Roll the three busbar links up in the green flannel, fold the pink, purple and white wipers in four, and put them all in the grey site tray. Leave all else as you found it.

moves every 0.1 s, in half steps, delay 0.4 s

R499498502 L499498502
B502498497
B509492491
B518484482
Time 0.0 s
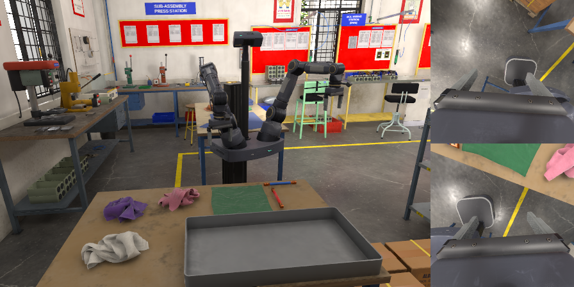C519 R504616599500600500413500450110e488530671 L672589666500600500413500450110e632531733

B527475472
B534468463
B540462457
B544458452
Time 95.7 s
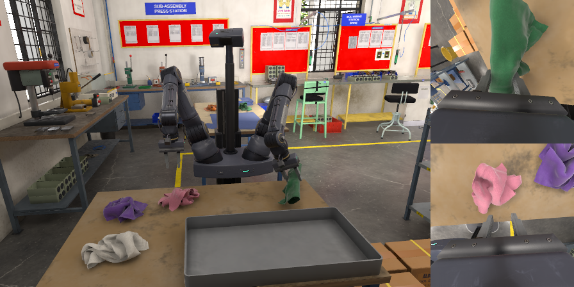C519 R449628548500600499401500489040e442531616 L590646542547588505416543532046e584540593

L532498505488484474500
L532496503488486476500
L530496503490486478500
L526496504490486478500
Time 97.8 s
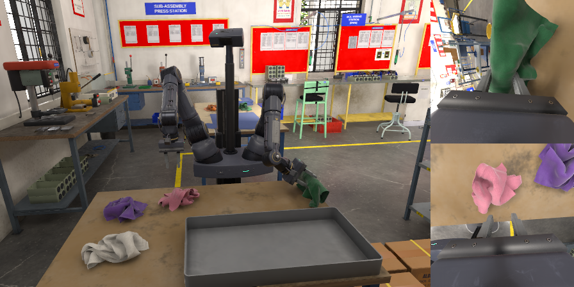C519 R449628548500600499401500489040e442531616 L610647543584553510447585495045e566550580

L494512501
L488510501501500498500
L482510500
L477510499
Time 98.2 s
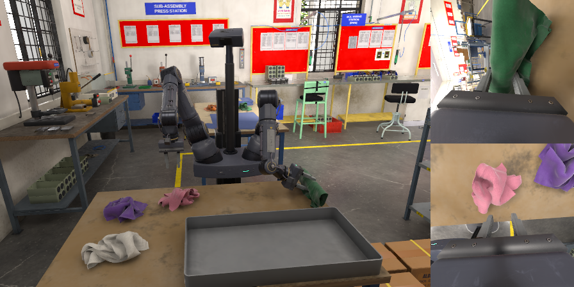C519 R449628547500600499401500489040e442531616 L610651543590542509458591496045e560557575

L479510499
L482508500498500500500
L486508501498500507500
L488508501497500515500
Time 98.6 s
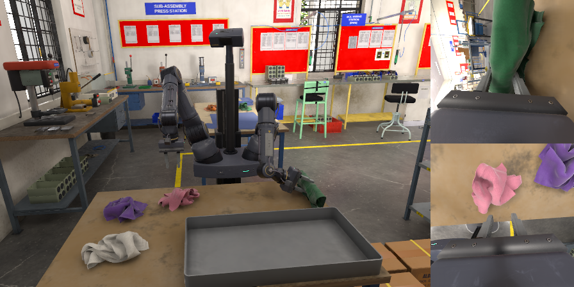C519 R449628548500600499401500489040e442531616 L608654543591541510459591496045e558560573

L488508501498500525500
L488508501497500530500
L490506500495500532500
L492506502497500532500
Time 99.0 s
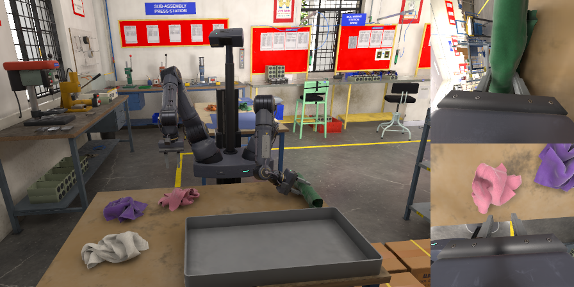C519 R449628548500600499401500489040e442531616 L604657543590543509457590496045e556561572

L494502499498500525500
L496500501498500517500
L496498501498500509500
hold
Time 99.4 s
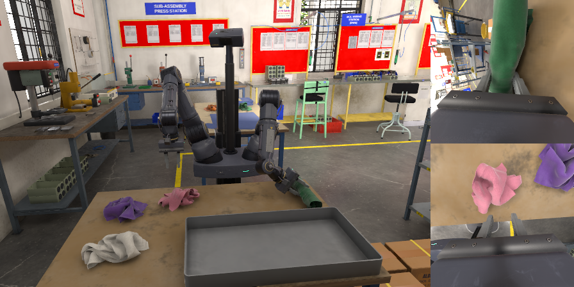C519 R449628548500600499401500489040e442531616 L601659543580560509441580494045e564556575

hold
L500496502500500500490
hold
L500498502499500504500
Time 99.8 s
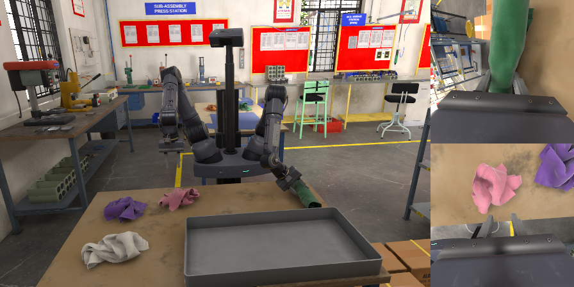C519 R449628548500600499401500489040e442531616 L600660542570571508430571493045e570552578

L498498500498500511500
L498500500499500521500
L497504503497500530500
L499506502496498534500
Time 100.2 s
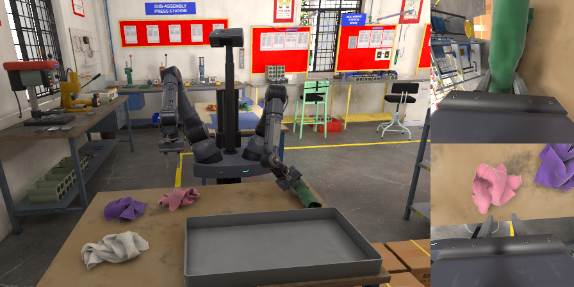C519 R449628548500600499401500489040e442531616 L600660542570571508429570493045e570552578

L497506503495500538500
L496510501495500538500
L494512501494500536500
L496512501496500534500
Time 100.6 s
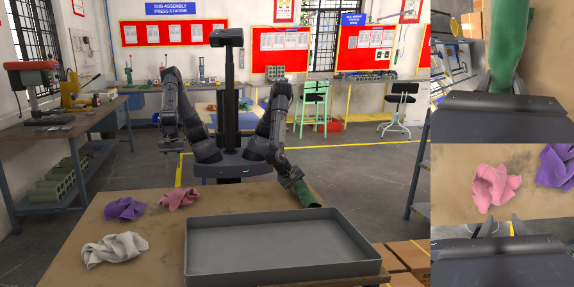C519 R449628548500600499401500489040e442531616 L600661542560580507420560492045e577549581

L496514501496500534500
L496516501495498532500
L494518501495498532500
L494518501497500530500
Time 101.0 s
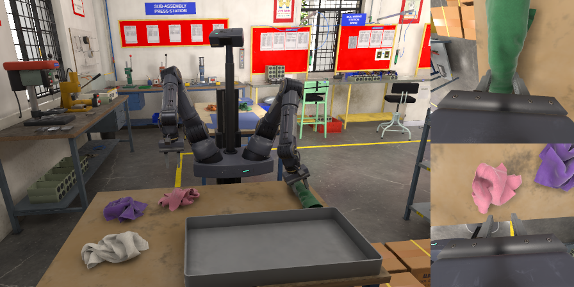C519 R449628548500600499401500489040e442531616 L600662542538593505408538491045e589546587

L497518503496500526500
L495516503498500519500
L495514505499500513500
hold
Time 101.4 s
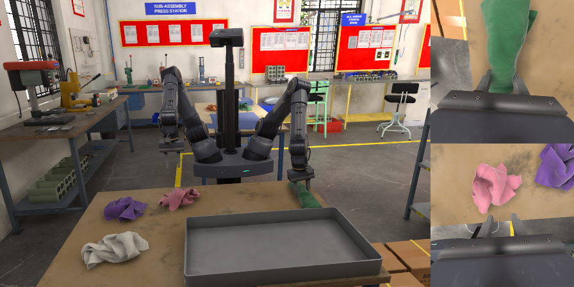C519 R449628548500600499401500489040e442531616 L599663542516599502402516489045e600546592

L497512505500500502500
hold
hold
L495510505502500500500
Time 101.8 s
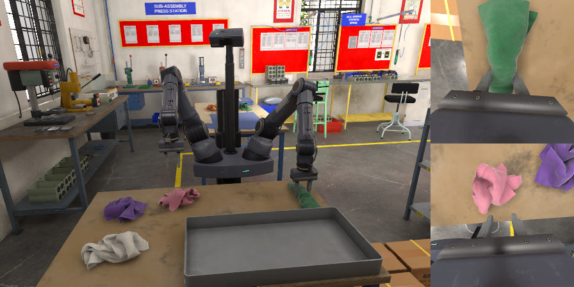C519 R449628548500600499401500489040e442531616 L599664542501600500401501489045e607548595

L497512505502500500510
L497510505502500500503
L499508504
L499506504
L500500502500500498522
L499496502500500500500
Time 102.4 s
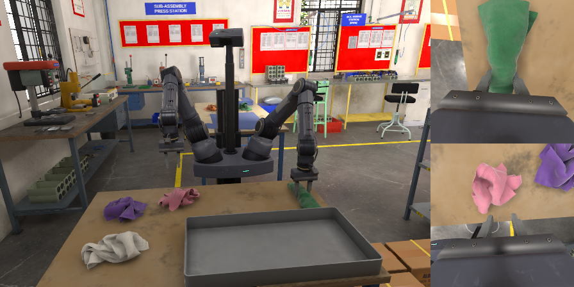C519 R449628548500600499401500489040e442531616 L599664542500600500401499489045e608548595

hold
hold
hold
hold
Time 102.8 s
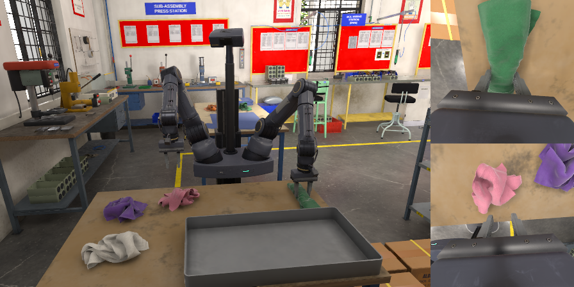C519 R449628547500600499401500489040e442531616 L599665542500600500401500489048e608548594

hold
hold
hold
hold
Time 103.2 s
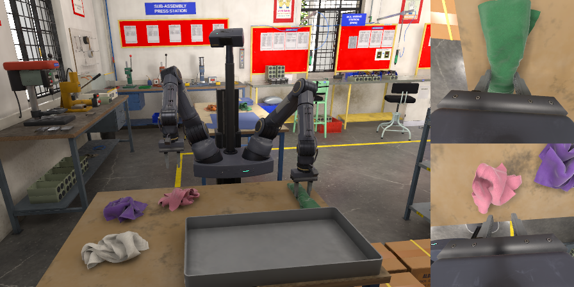C519 R449628548500600499401500489040e442531616 L599665542500600500401500489055e608548595

hold
L500496502
L500492502
L499474502
L494456501
L492442502
L490440502500500500497
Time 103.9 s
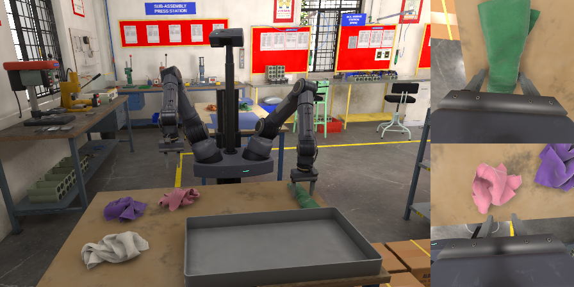C519 R449628548500600499401500489040e442531616 L599664542499600500401500489075e608548595

L484444504
L474454504
L456462505e491488514
L437464505
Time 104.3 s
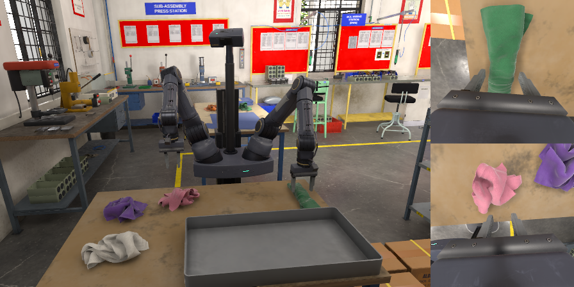C519 R449628548500600499401500489040e442531616 L598657542499600500401500489075e607545599

L419464507500500500489
L405464509500500500484
L397466507
L393468508500500500495
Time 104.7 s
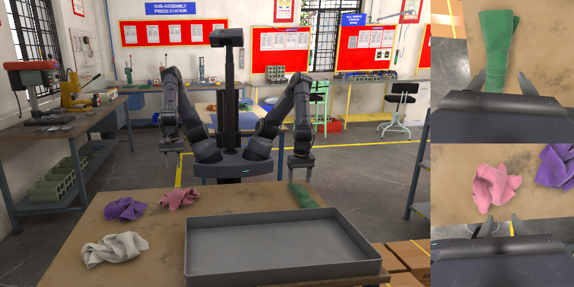C519 R449628548500600499401500489040e442531616 L593647543500600500401500489072e605541604

L395472507
L399476508500500500495
L411480505
L425482506500500502495
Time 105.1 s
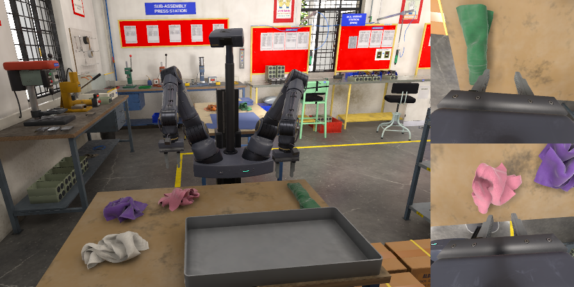C519 R449628548500600499401500489040e442531616 L574640544500600500401500489056e599538604

L446486505
L466492504
L484496502
L494498501
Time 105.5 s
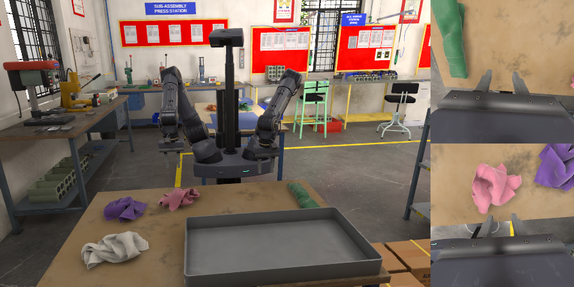C519 R449628548500600499401500489040e442531616 L554635545500600500401500489046e591537601

hold
hold
R500500500 L497500503500504500500
R501500496500502500496 L491500504500506500496
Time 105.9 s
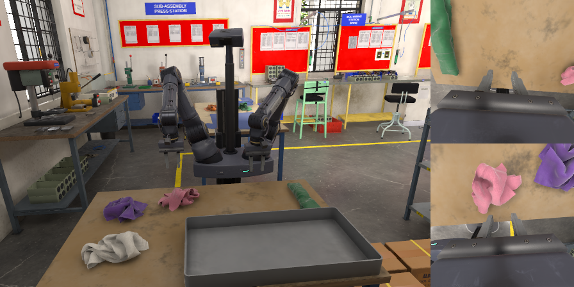C519 R449628548500600499401500489040e442531616 L545633545500600501401500489041e588537600

R501502487 L479502505500510500500
R502502481500504500500 L469504508500516500500
R502504475500504500500 L457506508500522500500
R501506471500504500496 L449506510498524500500
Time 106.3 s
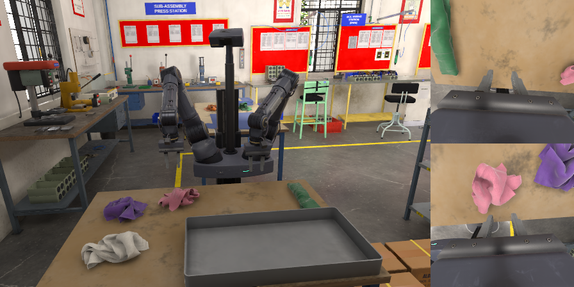C519 R449628547500600499401500489040e442531616 L545633545499600501401500490041e588537599

R502508467500504500500 L441508512498528500497
R501508463500506500500 L435508514500530500500
R503508460500508500500 L430510515500534500500
R502510458500508500496 L424512516500536500496
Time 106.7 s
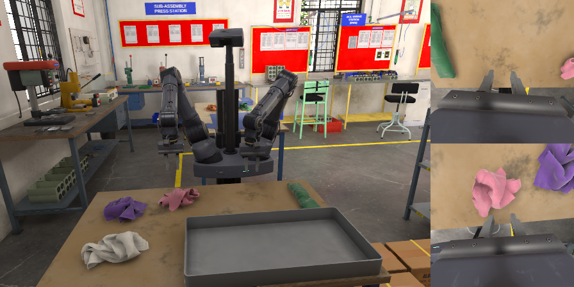C519 R449629544500600500400500492036e443532612 L539634546500600501400500501037e585538597

R502512458498506500500 L423514515500536500500
R502514458498506500500 L421514515500538500500e459524465
R504514456500506500500 L420514517499538502500
R504514458500506500495 L422514517499536502497
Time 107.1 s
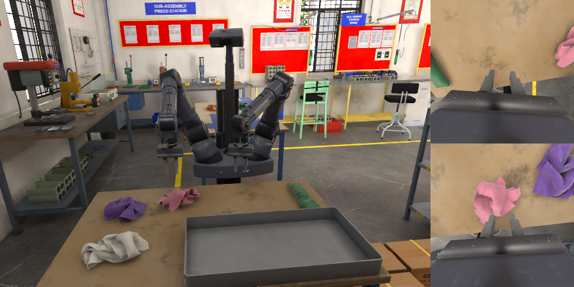C519 R449631536501600500400501496032e443534604 L525636549500600501402500522034e578540593

R503516460500506500500 L422516517500536500500
R502518467498506500500 L428518516500534500500
R503518468498506500500 L432518515500532502500
R502518473 L437518513499528502500
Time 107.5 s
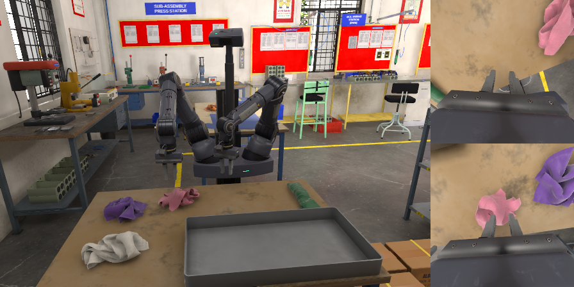C519 R450634526501600500400501500028e444537595 L509639552500600501412500547030e569544586

R501520479500504500500 L443520512498524500500
R503522485500504500495 L448522513500522500500
R502524493 L459522510500518500500
R501528498 L469526508500514500500
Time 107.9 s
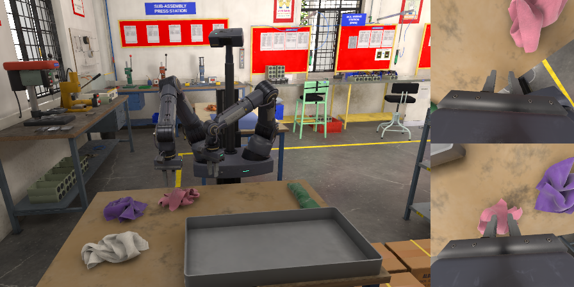C519 R450638518501600500400501504023e446541587 L493643555500600501426499567027e558550582

R502544501 L471536509499510502500
R501560504 L471544509499508502500
R501568506 L475550508500508500500
R501564506 L479548507500508500492
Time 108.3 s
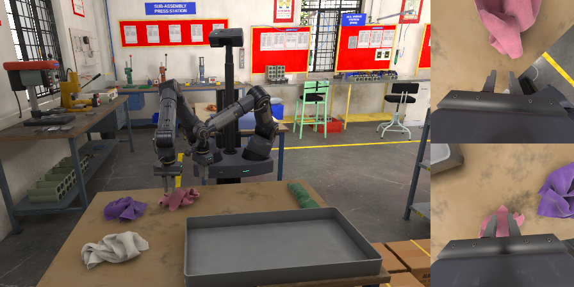C519 R450643515501600500400501507023e446544582 L482648557500600501437500578027e549555579

R501552506 L485540506
R501538506 L491526504500504500500
R503518503 L497512503
L500504502
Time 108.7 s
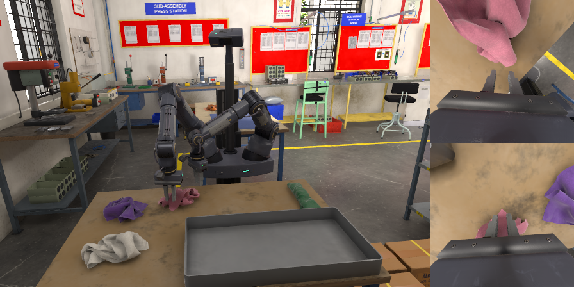C519 R450655515501600500400501507018e446548577 L476656558500600500443500582027e542560577

hold
hold
R500498502
hold
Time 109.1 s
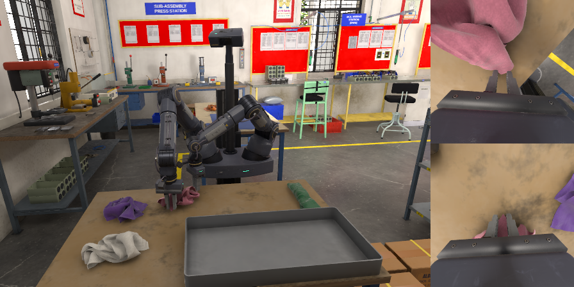C519 R450663516501600500400501507018e446552573 L474663559500600501446500584019e539564576

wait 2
R500502502 L500502502
R501506504 L500506500
R499510504 L502512500
R498512507 L501512498
R498512507 L502512500
R499510504 L502508500
